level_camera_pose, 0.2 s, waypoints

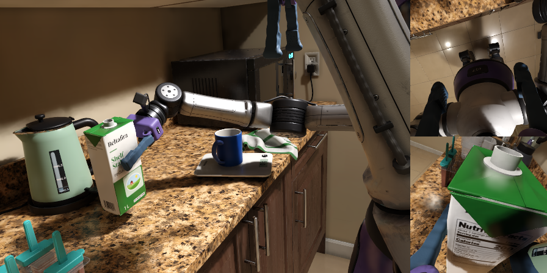R -217 248 678, -51 41 -76, -85 -8 52, 59. L 135 45 612, 0 100 0, 52 0 86, 100. Camera 409, -3 30 95, 100 9 0
R446562419449541424415492552059 L534511403500600500552500586100

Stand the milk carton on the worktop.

R451559432440543432420479557056
